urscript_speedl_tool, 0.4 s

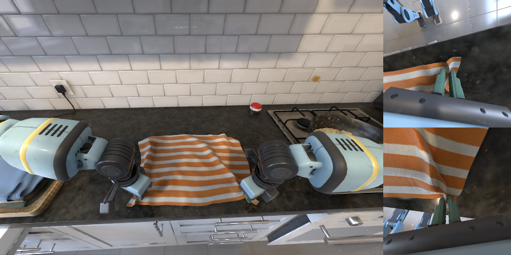R 198 486 193, 0 100 -1, 91 1 42, 7. L -177 487 201, 0 100 0, -91 0 42, 10. Base. Head 0 42. Camera 1411, 0 67 74, 100 0 0

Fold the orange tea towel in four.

speedl(in_tool([0.000, 0.019, 0.001, 0.00, 0.01, -0.01]), a=5) # right
rq_move(201) # right
speedl(in_tool([0.001, 0.018, 0.001, 0.01, 0.00, -0.01]), a=5) # left
rq_move(202) # left
set_base([0.000, 0.000, 0.000])
set_head([0.00, 0.00])
